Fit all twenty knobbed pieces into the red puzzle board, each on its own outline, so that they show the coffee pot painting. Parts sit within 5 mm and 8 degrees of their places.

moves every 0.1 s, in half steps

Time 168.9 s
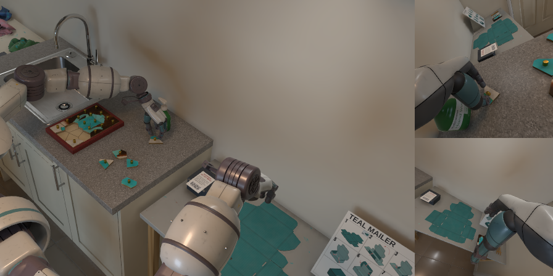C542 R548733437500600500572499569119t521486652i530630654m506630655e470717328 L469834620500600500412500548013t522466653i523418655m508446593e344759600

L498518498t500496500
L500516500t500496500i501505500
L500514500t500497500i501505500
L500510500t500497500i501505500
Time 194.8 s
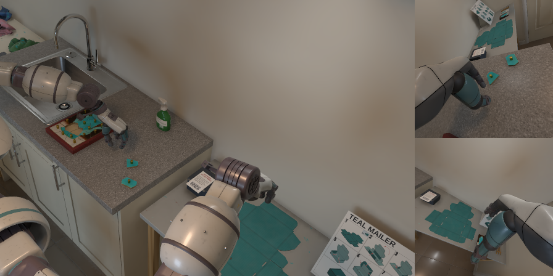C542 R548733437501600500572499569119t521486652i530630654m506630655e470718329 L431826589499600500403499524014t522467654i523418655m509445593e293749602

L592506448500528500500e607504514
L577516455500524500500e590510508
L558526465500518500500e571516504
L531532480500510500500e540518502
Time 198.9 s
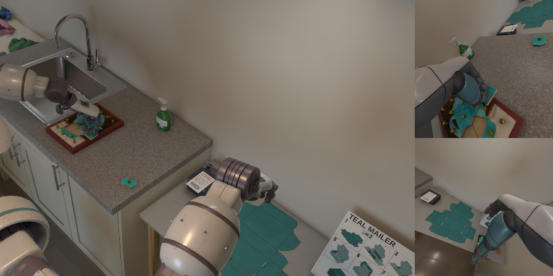C542 R548733437500600501572499569119t521486652i530630654m506630655e470717328 L395825611500600500405500469000t521456653i525428655m509445586e258751590

L417502548500466500500
L426508542500470502500
L439514537500476502500
L462520525502484502500
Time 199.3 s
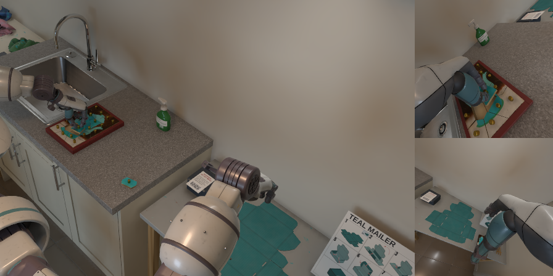C542 R547733437500600501572499569119t521486652i530630654m506630655e470717328 L380826620500600499414499449000t521456653i525428655m509445586e246753583

L483522513502492500500
L495518503
L500510500
L500504498
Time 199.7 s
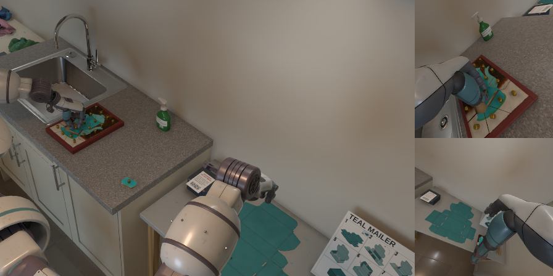C542 R548733437500600500572499569119t521486652i530630654m506630655e470717328 L377830622500600499416500446000t521456653i525428655m509445586e245754582

hold
hold
hold
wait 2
L498500500503502496500
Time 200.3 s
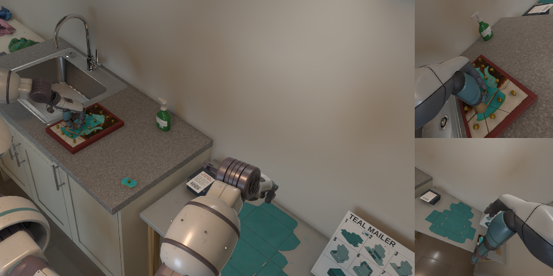C542 R548733437500600500572499569119t521486652i530630654m506630655e470717328 L378830622500600500416500446000t521456653i525428655m509445586e245754582

L498502500
L498504500503502496500
L500506500
L500510500
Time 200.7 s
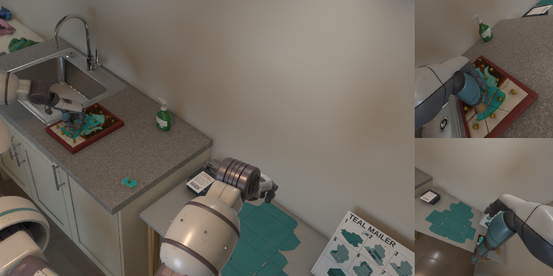C542 R548733437500600500572499569119t521486652i530630654m506630655e470717328 L377831622502600502415503447000t521456653i525428655m509445586e244754581

L502510500
L502508500
L500506500
hold
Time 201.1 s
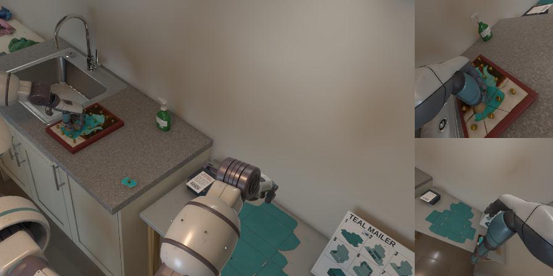C542 R548733437500600500572499569119t521486652i530630654m506630655e470717328 L377833622502600501415503447000t521456653i525428655m509445586e244754582

L500504500
hold
L500502500
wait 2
Lt501498500i500502500
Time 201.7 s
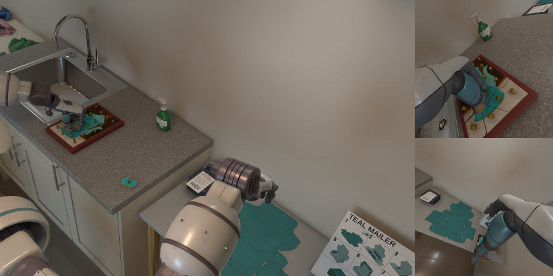C542 R548733437500600500572499569119t521486652i530630654m506630655e470717328 L377833622502600501415503447000t521456653i525428655m509445586e244754582

Lt500501500i500501500
Li500499500
hold
Lt500501500i500499500
Lt500502500i500499500
L500494500t500507500i499495499
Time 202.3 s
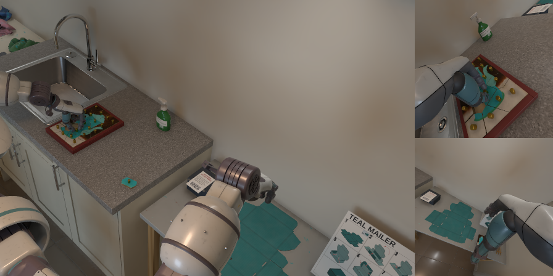C542 R548733437500600500572499569119t521486652i530630654m506630655e470717328 L377833622502600501415503447002t521458653i524426655m509446586e244754582

L500484498t500511500i499492499m500500503
L510470492i499492500
L523462478t500504500
L546472456m500500503
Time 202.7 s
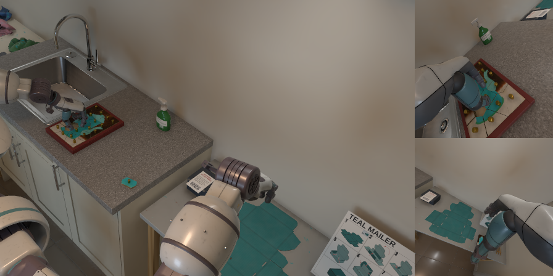C542 R547733437501600500572499569119t521486652i530630654m506630655e470717328 L380827619502600502415503447015t521467653i523418655m509446589e245754582

L564486436498500502500t500499500e546486534
L574496427m500500503e559486539
L582494421
L580496418
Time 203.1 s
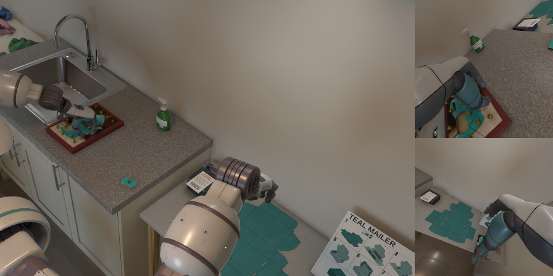C542 R548733437501600500572499569119t521486652i530630654m506630655e470718328 L396826604502600501415502447014t521467653i523417655m509446592e256751589

L573504423500502502500
L575500426e582490539
L575500426e588488537
L575500426e593490534
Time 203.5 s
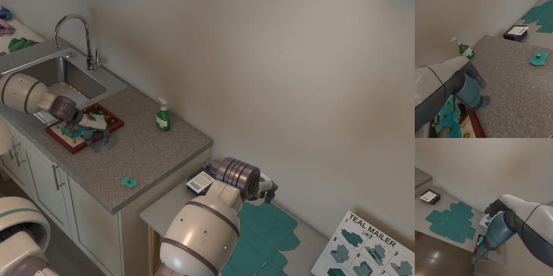C542 R548733437501600500572499569119t521486652i530630654m506630655e470718329 L411826588501600501415501448014t521467653i523417655m509446592e274750597

L575500426498500500500e600496529
L575502426e605500526
L575500426e606498522
L575502426500500502500e612494519
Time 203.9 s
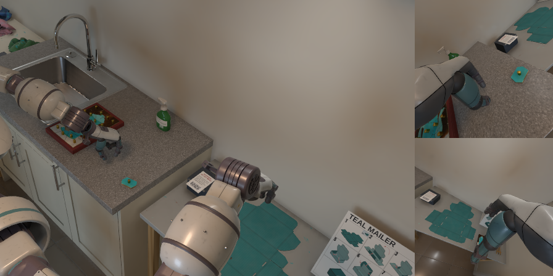C542 R548733437500600500572500569119t521486652i530630654m506630655e470717328 L426826572501600500415501448014t521467653i523417655m509446592e295749603

L575500426e618496512
L575500426e617500506
L572504427e612502501
L560516439
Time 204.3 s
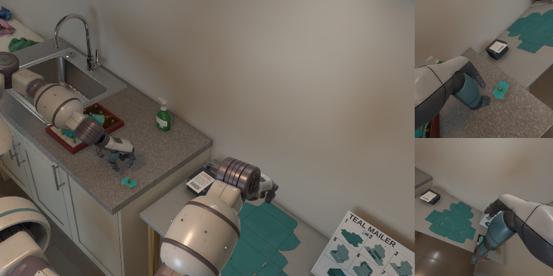C542 R548733437500600500572500569119t521486652i530630654m506630655e470717329 L442827556500600500415500447014t521467653i523417655m509446592e320748604

L547528452
L526532473498500500500
L511528488
L503518496
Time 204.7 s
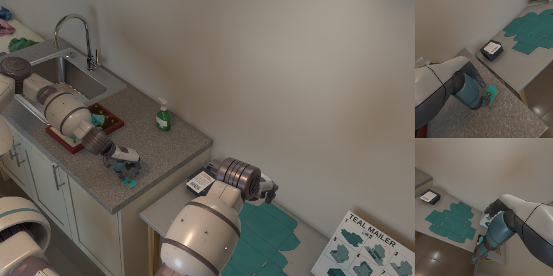C542 R548733437500600500572499569119t521486652i530630654m506630655e470718329 L447833551499600500415499447014t521467653i523417655m509446592e331753603

L500510500
hold
hold
hold
hold
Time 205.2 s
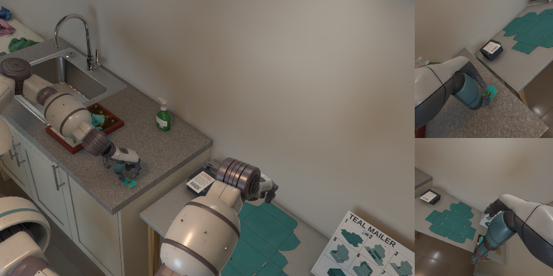C542 R548733437500600500572499569119t521486652i530630654m506630655e470718328 L447834551500600500415500447014t521467653i523417655m509446592e331754603

hold
L500506500t500497500i500505500
L500514500502500498500t500495500i500506500e504502499
L500518498i500506500
L500518498t500496500i500506500
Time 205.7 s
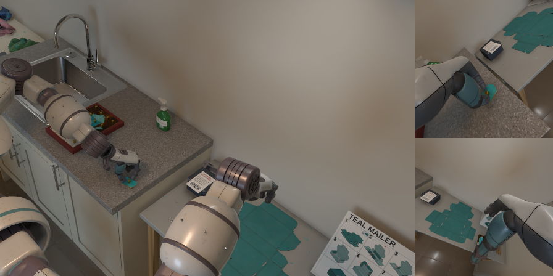C542 R548733437501600500572499569119t521486652i530630654m506630655e470717328 L447836551501600501415501448008t521463653i523423655m509446592e331754603

L498516500t500496500i501506500
L500510502t500496500i501507500
Lt500496500i501507500
L500502500t500498500i501507500
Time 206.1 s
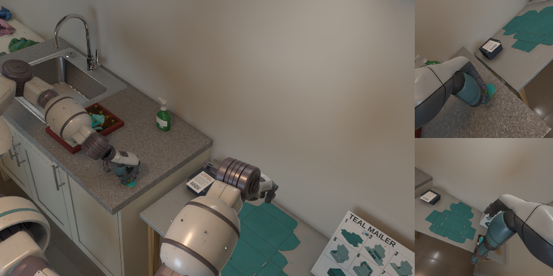C542 R548733437500600500572499569119t521486652i530630654m506630655e470717328 L447838551501600501415501447001t521459653i524429656m509446592e331756603

Li500504498
Lt501496499i501504498m500500497
Lm500501496
L498500500
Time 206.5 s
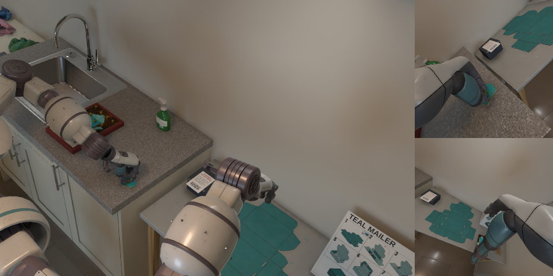C542 R548733437500600500572499569119t521486652i530630654m506630655e470717328 L447838551501600501415501447000t521459654i525430655m509446590e331756603

L498494500t500497499m500500496
L500484500
L497464504500502500500
L492446511500508500500e475462503
